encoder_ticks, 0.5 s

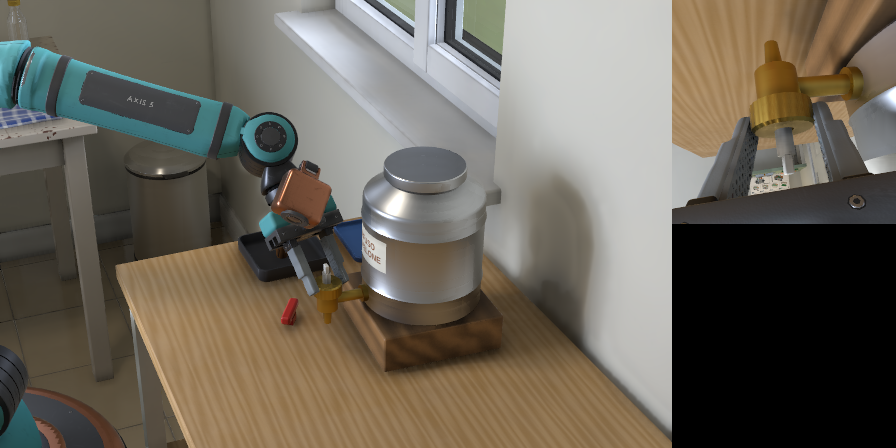R joints 0 -6 113 -44 52 73, 677 -128 963, 42 -56 -72, 79 61 -1, 42. Camera 767 -1520 1843, -5 87 -49, 100 5 -1
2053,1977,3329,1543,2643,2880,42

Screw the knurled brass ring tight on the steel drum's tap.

2057,1971,3337,1544,2616,2862,60
